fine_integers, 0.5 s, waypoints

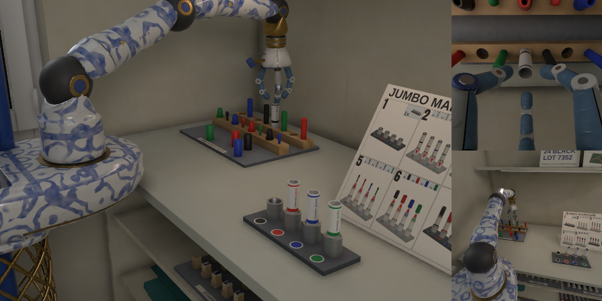R 707 70 130, 5 2 -100, 53 85 4, 41, tips 0 -29 147, 25 14 147, -25 14 147. Base. Camera -291 -1138 522, 53 78 -34, 83 -56 -1
70678,6970,13012,8611,29766,498,4138,0,-2879,14663,2453,1418,14700,-2512,1438,14672,0,0,0

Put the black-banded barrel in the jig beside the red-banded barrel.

70561,6714,10108,8626,29785,492,2128,0,-1883,14662,1509,855,14707,-1582,899,14677,19,-6,0
